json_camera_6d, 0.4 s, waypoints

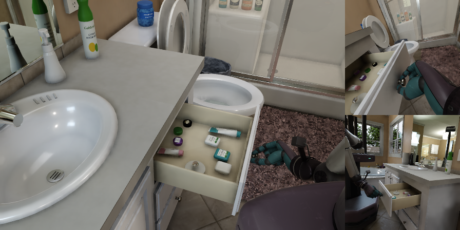R 251 127 883, -76 27 60, 37 -57 73, 7, tips 14 32 123, 16 63 125, 7 45 63, -10 43 56, -22 42 51. Camera 693, 1 -79 -62
{"arm": {"position": [0.251, 0.127, 0.883], "rotation": [-0.538, -0.775, -0.331, 0.372, -0.571, 0.732], "gripper": 0.007, "thumb": [0.014, 0.032, 0.123], "index": [0.016, 0.063, 0.125], "middle": [0.007, 0.045, 0.063], "ring": [-0.010, 0.043, 0.056], "little": [-0.022, 0.042, 0.051]}}

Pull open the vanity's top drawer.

{"arm": {"position": [0.260, 0.096, 0.848], "rotation": [-0.584, -0.714, -0.387, 0.270, -0.620, 0.737], "gripper": 0.007, "thumb": [0.015, 0.032, 0.123], "index": [0.015, 0.061, 0.124], "middle": [0.006, 0.044, 0.063], "ring": [-0.010, 0.042, 0.056], "little": [-0.021, 0.041, 0.051]}}
